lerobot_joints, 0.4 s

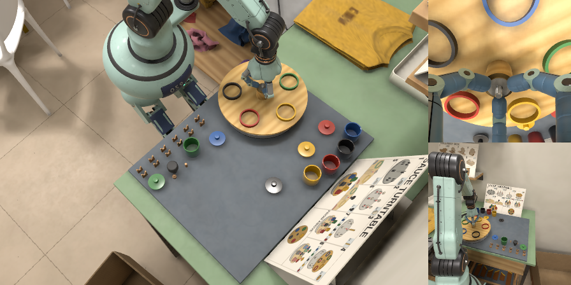R joints -15 5 121 -4 43 -13, 351 97 111, 0 0 -100, 86 52 0, 21, tips 0 -20 132, 16 9 132, -15 8 132. Torso joints 172. Base. Camera 797 -463 1171, -36 27 -89, 71 70 -7
{"j1.pos": -15.1, "j2.pos": 4.9, "j3.pos": 121.3, "j4.pos": -4.1, "j5.pos": 43.4, "j6.pos": -13.2, "grip.pos": 15, "thumb_x.pos": 0.0, "thumb_y.pos": -19.6, "thumb_z.pos": 132.3, "index_x.pos": 16.3, "index_y.pos": 8.9, "index_z.pos": 132.1, "middle_x.pos": -15.4, "middle_y.pos": 8.4, "middle_z.pos": 132.4, "t1.pos": 172.0, "forward.pos": 0.0, "left.pos": 0.0, "turn_left.pos": 0.0}

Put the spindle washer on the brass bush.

{"j1.pos": -15.1, "j2.pos": 4.9, "j3.pos": 121.3, "j4.pos": -4.1, "j5.pos": 43.4, "j6.pos": -13.2, "grip.pos": 18, "thumb_x.pos": 0.0, "thumb_y.pos": -23.3, "thumb_z.pos": 132.2, "index_x.pos": 19.3, "index_y.pos": 10.4, "index_z.pos": 132.1, "middle_x.pos": -18.5, "middle_y.pos": 9.9, "middle_z.pos": 132.2, "t1.pos": 172.0, "forward.pos": 0.0, "left.pos": 0.0, "turn_left.pos": 0.0}
